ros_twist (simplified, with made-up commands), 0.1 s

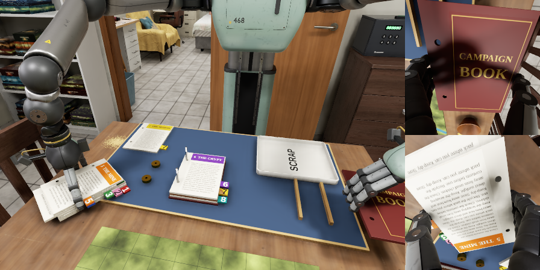R 596 -449 38, -2 2 -100, -80 -60 0, 126, tips 0 -80 143, 23 63 147, 0 70 146, -23 78 144. L 615 293 120, 0 -4 -100, 4 100 -4, 126, tips 0 79 144, 23 -72 146, 0 -72 146, -23 -72 146. Base. Camera 1013 -24 506, -83 -15 -54, -17 99 -1

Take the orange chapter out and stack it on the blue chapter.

right_twist: {linear: {x: -0.002, y: -0.002, z: 0.005}, angular: {x: 0.00, y: 0.00, z: 0.00}}
right_gripper: {position: 0.119}
right_thumb: {thumb_x: 0.000, thumb_y: -0.061, thumb_z: -0.025}
right_index: {index_x: 0.000, index_y: 0.041, index_z: -0.010}
right_middle: {middle_x: 0.000, middle_y: 0.051, middle_z: -0.015}
right_ring: {ring_x: 0.000, ring_y: 0.017, ring_z: -0.015}
left_twist: {linear: {x: 0.000, y: 0.000, z: 0.000}, angular: {x: 0.00, y: 0.00, z: 0.00}}
left_gripper: {position: 0.117}
left_thumb: {thumb_x: 0.000, thumb_y: 0.000, thumb_z: 0.000}
left_index: {index_x: 0.000, index_y: 0.000, index_z: 0.000}
left_middle: {middle_x: 0.000, middle_y: 0.000, middle_z: 0.000}
left_ring: {ring_x: 0.000, ring_y: 0.000, ring_z: 0.000}
cmd_vel: {linear: {x: 0.000, y: 0.000}, angular: {z: 0.00}}
